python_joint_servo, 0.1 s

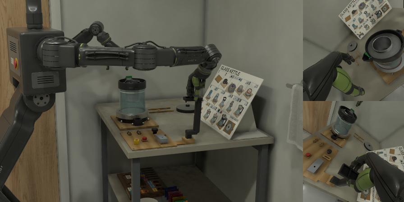R joints 89 35 -90 39 127 -81 -76, 605 -274 195, -6 2 -100, 21 98 1, 27, tips 16 26 124, 25 68 125, 6 68 125, -10 42 56, -22 41 51. L joints 48 50 -24 110 61 -92 15, 498 273 249, -2 2 -100, -94 35 3, 82, tips 15 2 125, 24 -96 125, 6 -95 126, -10 -40 66, -21 -39 59. Torso joints 453. Base. Camera -401 -1772 623, 46 86 -24, 88 -47 0
right.servo_j([1.546, 0.610, -1.575, 0.682, 2.221, -1.421, -1.329])
right.gripper.move(0.027)
right.move_thumb(0.016, 0.026, 0.124)
right.move_index(0.025, 0.068, 0.125)
right.move_middle(0.006, 0.068, 0.125)
right.move_ring(-0.010, 0.042, 0.056)
right.move_little(-0.022, 0.041, 0.051)
left.servo_j([0.840, 0.873, -0.417, 1.927, 1.072, -1.612, 0.257])
left.gripper.move(0.082)
left.move_thumb(0.015, 0.002, 0.125)
left.move_index(0.024, -0.096, 0.125)
left.move_middle(0.006, -0.095, 0.126)
left.move_ring(-0.010, -0.040, 0.066)
left.move_little(-0.021, -0.039, 0.059)
torso.move(0.453)
base.move(0.000, 0.000, 0.000)

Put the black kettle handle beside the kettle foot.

right.servo_j([1.601, 0.656, -1.611, 0.791, 2.237, -1.381, -1.225])
right.gripper.move(0.013)
right.move_thumb(0.020, 0.066, 0.106)
right.move_index(0.021, 0.045, 0.118)
right.move_middle(0.006, 0.048, 0.116)
right.move_little(-0.021, 0.040, 0.052)
left.servo_j([0.842, 0.873, -0.417, 1.928, 1.072, -1.613, 0.257])
left.move_little(-0.021, -0.039, 0.060)
